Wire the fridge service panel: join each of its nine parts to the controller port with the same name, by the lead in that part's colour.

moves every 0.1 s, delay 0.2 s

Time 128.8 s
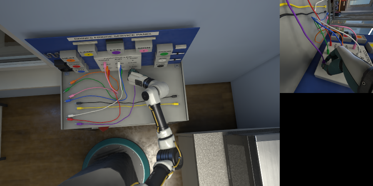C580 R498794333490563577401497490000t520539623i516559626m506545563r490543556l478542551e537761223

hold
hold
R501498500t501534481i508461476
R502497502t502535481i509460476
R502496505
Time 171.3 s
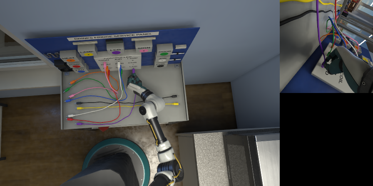C580 R497796329495530595401508492000t513544621i517553625m507545563r490543556l478541551e538766210

R499497516501501505500
R500498516501501505500
R500498516502501495500
R499499516502501495500
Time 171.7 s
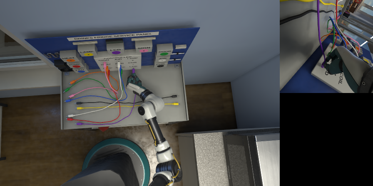C580 R497796329496530595401511493000t513544622i517553624m507545563r490543556l478541551e537766210

R499499516501501504500
hold
R499498516501501500500
R499498516501501495500
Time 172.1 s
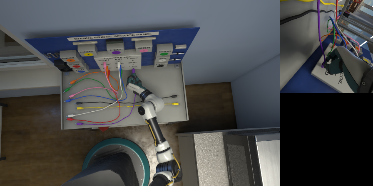C580 R497796329497530595401512493000t513544622i517553624m507545563r490543556l478541551e537766210

hold
hold
hold
R499498510t508533480i508464476
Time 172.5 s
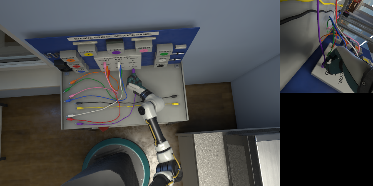C580 R497796329497530595401512493000t513544622i517553624m507545563r490543556l478541551e537767210

R499499504t505521490i504476487m500499503r500499502l500499501
R499499502t503499500i500498498m500499504r500499503l500499503
R499499501t502486503i498511501m499499510r500499506l500499505
R499499502t503484503i498513501r500499505l500499505
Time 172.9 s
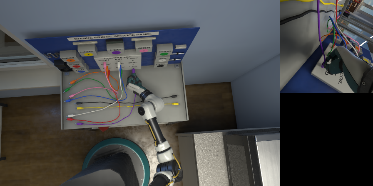C580 R497796329497530595401512493000t512544622i517553624m507545563r490542556l478541551e537767209

R500500503t503482503i498513501l500499503
R499499506t502488501i499506500m500500502r500500502l500500502
R498499506t500498500i499501500m500500501r500500502l501500502
R498499506t500503500i500498500r500500502
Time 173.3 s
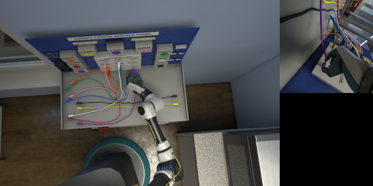C580 R497796330497529596401512494010t515530624i515564625m506544573r490541562l478540557e538767208

R498498504t499504500r500500502
Rl500500501
Rr500499501
Rr500499501l500499501
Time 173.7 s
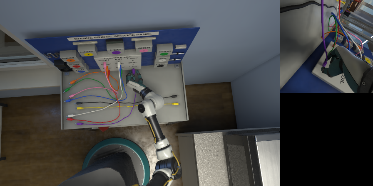C580 R497796332497529596401512494011t515528624i515565625m506544574r490541565l479540559e536767210

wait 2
Rt500505500i500496500
hold
Rt500505500i500496500
Rt500505500i500496500
Rt500504500i500496500
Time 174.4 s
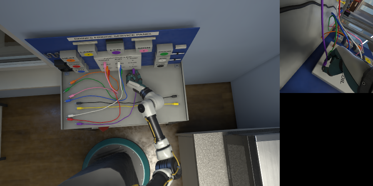C580 R497796332497529596401512494005t515533624i515562625m506544574r490540566l478539560e536767210

Rt500500499i500497500
Rt502519493i503482493m500500499r500500499l501501499
Rt505537480i507465479m500500497r500500497l501500497
Rt508549467i511455466
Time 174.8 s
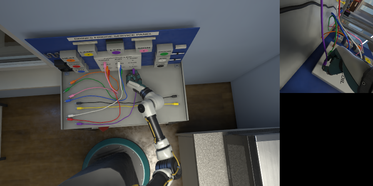C580 R497796332497529596401512494002t515534625i515560626m506544574r490540566l478539560e536767210

Rm500500497r500500497l501500497
Rm500500497r500500497l501500497
Rt509544470i511454466m500500497r500500497
Rt509542472i511452465m500500497r500500497l500500498
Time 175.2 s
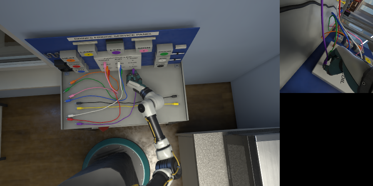C580 R497796332498529596401512494000t514540623i516560625m506544571r490540563l479539556e536767211

Rm500500497r500500497l500500498
hold
Rm500500497r500501498l500501498
hold
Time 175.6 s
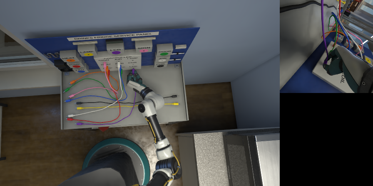C580 R498796332498529596401512494000t514540622i516561625m506544567r491540559l479539554e536767211

Rm500500497
R498498501m500501498r499501499l500501499
R498498503
R498497505
R497496507t509541473r500502499l500501499
R497495509500500503500
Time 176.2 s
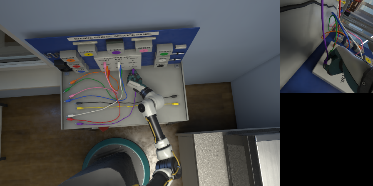C580 R498796333498529596401512494000t514541622i516561625m506545563r490541557l479541551e536767211

R497495510500500505500
R497497510501500502500
R497498510502500497500t508542470i511452467
R497500509502500493500
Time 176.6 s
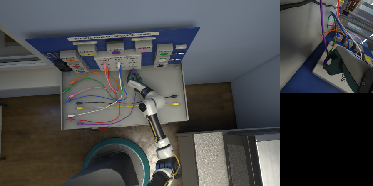C580 R498796333496530595401509493000t515541622i516561625m506545563r490543556l478542551e537766212

R496500509501501493500
R495499509500501498500
R494498509500500504500
R496497509500500507500
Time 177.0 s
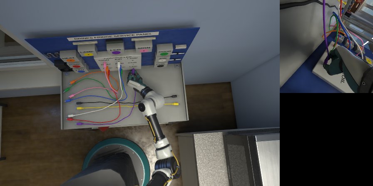C580 R498796333498529596401516493000t515542621i516562625m506545563r490543556l478542551e535767212

R497497509500500507500
R498497509501501502500
R498497509501501497500
R497497509
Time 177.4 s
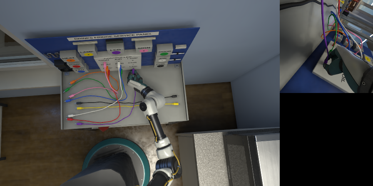C580 R498796333496530595401509493000t515542621i516562624m506545563r490543556l478542551e536766213

R495498509501500498500t508540472
hold
hold
R496498505t507538475i511452470
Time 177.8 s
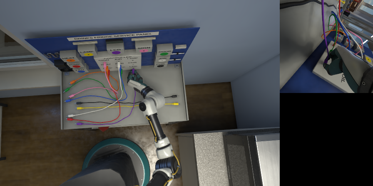C580 R498796333497530595401512493000t515543621i515563625m506545563r490543556l478542551e536766213

R496499501t506535479i509455474
R496499499t506532481i509458477
R496499497t505531483i508460480
Rt505530484i507463482
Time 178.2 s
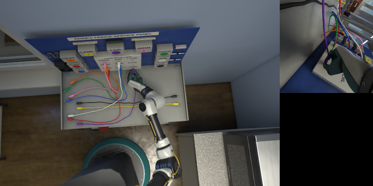C580 R498796333497529596401512493000t515542621i516563625m506545563r490543556l478542551e536767212

Rt505530484i507464482
Rt506530484i507466483
Ri506467484
Rt505530485i506468484
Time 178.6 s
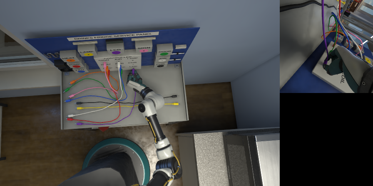C580 R497796332497529596401512493000t514540623i516560625m506545563r490543556l478542551e537767211

R499499499t505529485
R500499498
R500499497t506530484i506469484
R500499495
R500499493
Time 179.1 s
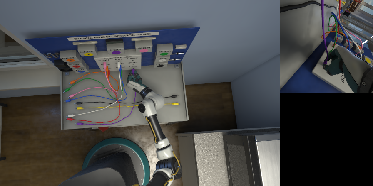C580 R498796332497529596401512493000t514540623i516561626m506545563r490543556l478542551e537767211

R500498491
R500498491
R500497492
R500498496
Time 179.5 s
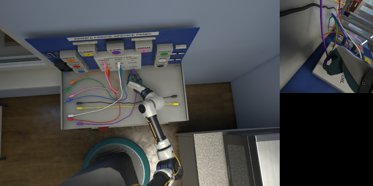C580 R498796331497529596401512493000t514540623i515561625m506545563r490543556l478542551e538766209

R499498498
R499498499
R499498499
hold
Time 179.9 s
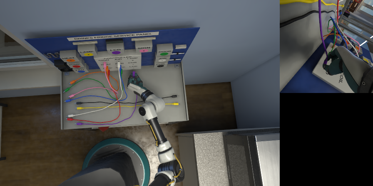C580 R498796329497529596401512493000t515540623i515561625m506545563r490543556l478542551e539766208

hold
R499498501
R498498504
R498498506
R498499507
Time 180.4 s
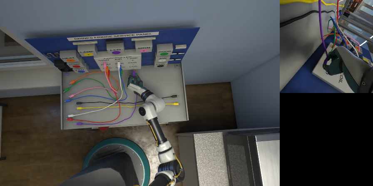C580 R498796329497529596401512493000t515540623i515561625m506545563r490543556l478542551e539766208

R499499507
R499498507
R499497505500501500500t506529485i506469485
hold
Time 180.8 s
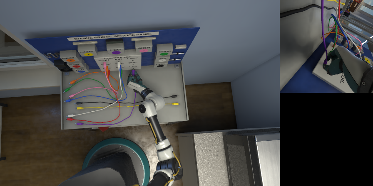C580 R498796331497529596401512493000t515540623i515561625m506545563r490543556l478542551e537766210

hold
R499499504500500500500
hold
hold
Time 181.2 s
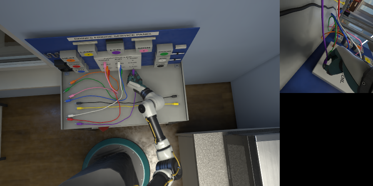C580 R498796332497529596401512494000t516540623i516561626m506545563r490543556l478542551e537767210

hold
R501498503
hold
R502498504
hold
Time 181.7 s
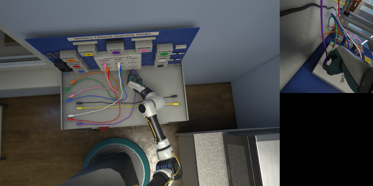C580 R498796332497530595401512493000t516540623i516561626m506545563r490543556l478542551e537766211

R501498505
R501498506
hold
hold
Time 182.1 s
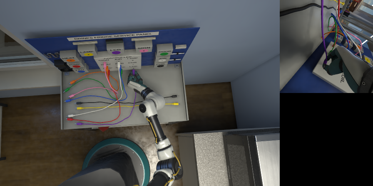C580 R498796332497530595401512493000t516540623i516561626m506545563r490543556l478542551e538766211

hold
R500496504497500499500
R500495503494500499500
R501494502492499499500t505530484
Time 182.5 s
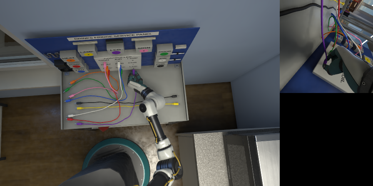C580 R498796332497530595401512493000t516540623i516561626m506545563r490543556l478542551e538766211

R501494502492499499500
R500495503494500499500
R500497504
R500498505
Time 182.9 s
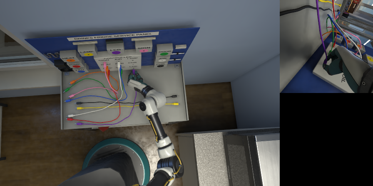C580 R498795332495538592401512490000t515540623i516561626m506545563r490543556l478542551e538765213

R500498506
hold
hold
hold
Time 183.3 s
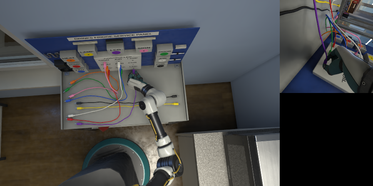C580 R498795332495542591401512490000t515540623i516561626m506545563r490543556l478542551e538765214

R501499506
R502499506
R503499506
hold
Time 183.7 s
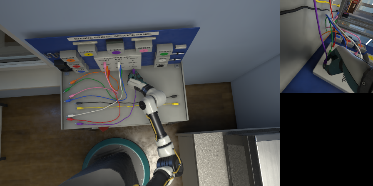C580 R498795332495542591401512490000t515540622i516561626m506545563r490543556l478542551e538765214

hold
R502498506
hold
hold
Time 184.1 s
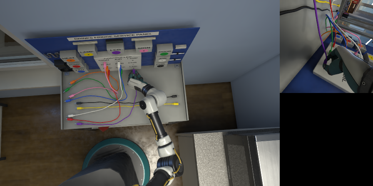C580 R498795332495542591401511489000t515540622i516561626m506545563r490543556l478542551e538764214

hold
R501498506
R500497506
R500496506
R500496506
hold
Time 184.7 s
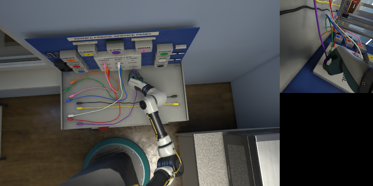C580 R499795332495542591401511489000t515540622i516561626m506545563r490543556l478542551e538764215

R500497505
R500497505
hold
hold
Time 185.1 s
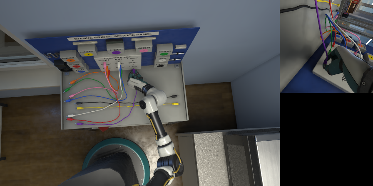C580 R498795332495542591401512489000t515540622i516561626m506545563r490543556l478542551e538764215

R500498505t507535480i507464481
R500499506t507536479i507463480
R500500507t507536478
R500500507i508462479
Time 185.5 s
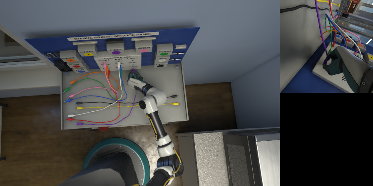C580 R498795332495542591401512489000t515540622i516561626m506545563r490543556l478542551e538765215

R500499507
R500499507
hold
R501499507
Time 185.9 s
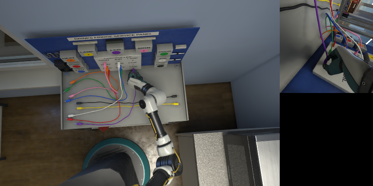C580 R498795333495542591401512490000t516541622i516562626m506545563r490543556l478542551e537765215

hold
Rt505533480
hold
hold
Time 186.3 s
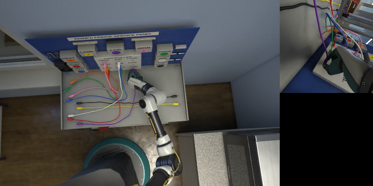C580 R498795333495542591401512489000t517542622i515563626m506545563r490543556l478542551e537765216

R501498507
R502498508
R503498509
R503498510i509459478
hold
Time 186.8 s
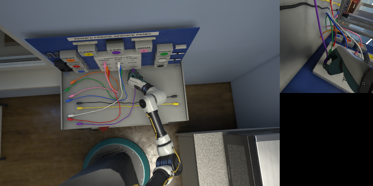C580 R498795333495542591401511489000t517543621i515563626m506545563r490543556l478542551e537765216

R501497509t504530482i509458477
R500498508
R500499508t502528484i509456477
R500501507
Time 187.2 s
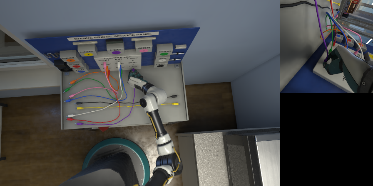C580 R499795334495542591401511489000t518545620i515565626m506545563r490543556l478542551e537764216

R500501507501501500500
Ri509455476
R500499508
R500498508
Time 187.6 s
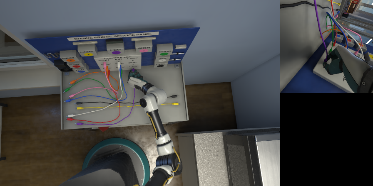C580 R499795334495542591401511489000t518545621i515565626m506545563r490543556l478542551e537764216

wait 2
R499499503t500515493i504475491
R498498499t499500500i500499500
R497499498t500498500i500503500
R496499498t500497500i500504500
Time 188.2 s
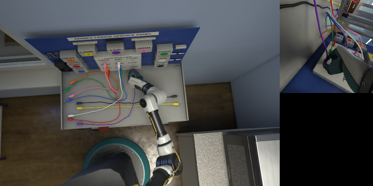C580 R498795334495542591401511489000t517544621i515565626m506545563r490543556l478542551e537764216

R496500495502501500500
R497500492505501500500
R497501490506501500500i500499500
R498500490507501500500t501501499
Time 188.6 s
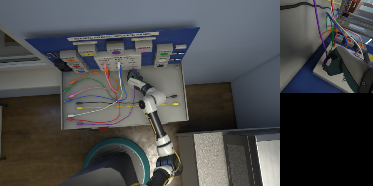C580 R498795333496540592401512491003t517539622i515569626m506545563r490543556l478542551e537765214

R498500491506501500500t501502499
R499501492505501500500t501503498
R498500495t500502499
R498499497502500500500t500497501i500499500m500500501r500500501l500500501
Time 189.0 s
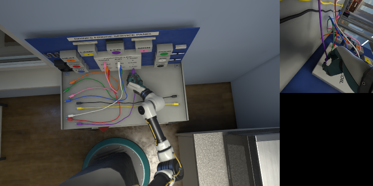C580 R497796329497532595401512493002t518540621i515568626m506545563r490543556l478542551e538766209

Rt499496501
R499499499
Rt499496501m500499503r500499502l501499502
Rt499495502i500498500m500500504l500499502
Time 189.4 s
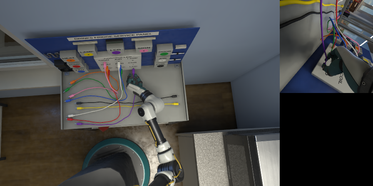C580 R497796328497530596401512494004t518538622i515567626m506545563r490543557l478542551e538767207

Rt498494502i500498499m500499507r500498506l501498505
Rt498495502i500498499m500500504l500499504
Ri500498499m500501504r500500504l500500503
Rt499503501i500495500m500500505r500500504l500499504
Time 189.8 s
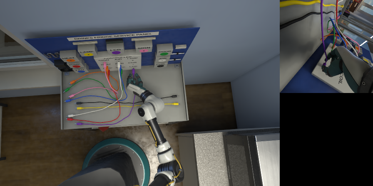C580 R497796328497530595401512494008t516532623i515566626m506544569r490541561l478540555e538767207

R499498499501500500500l501499503
Rt500505500i500495500m500499503
Rt500505500i501495500
Rt500505500i501495500
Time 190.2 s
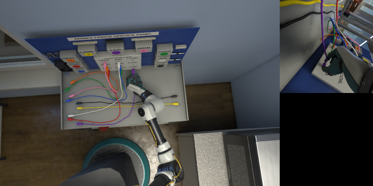C580 R497796328497529596401512494005t515533625i515562626m506544574r490540565l478539559e539767207

Rt500505500i501495500
Rt500505500i500494500
Rt501507498i501493498
Rt503521491i504479490m500500497r500500498l500501498
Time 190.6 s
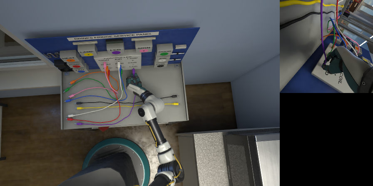C580 R497796328497529596401512494000t515538625i516557626m506544574r490540566l479539560e539766207

Rt505537481i508464480r500500497l500500497
R499498501t505540478i508461477m500500497l501500497
R499497502m500500497r500500497l501500497
R500497504m500500497r500500497
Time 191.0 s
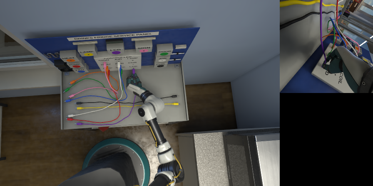C580 R497796328497529596401512494000t515540624i516555625m506544572r490541564l479539558e539766207

R500500507m500500497l500500498
R500500509m500500497r500500497l500500498
R500500511
Rm500500497r500501497l500501498
